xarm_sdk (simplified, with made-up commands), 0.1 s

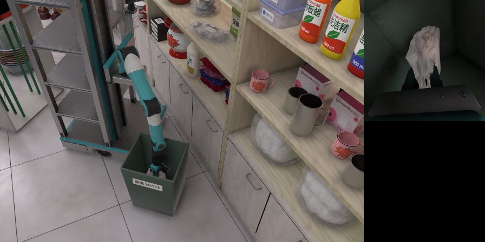R 478 -430 192, -5 -13 -99, -25 -96 14, 21. Camera 926 -1532 1821, -18 69 -70, 97 25 0
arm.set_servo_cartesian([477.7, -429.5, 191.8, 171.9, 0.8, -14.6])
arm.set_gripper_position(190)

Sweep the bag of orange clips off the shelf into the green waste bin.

arm.set_servo_cartesian([477.7, -429.6, 191.7, 171.9, 0.8, -14.6])
arm.set_gripper_position(325)
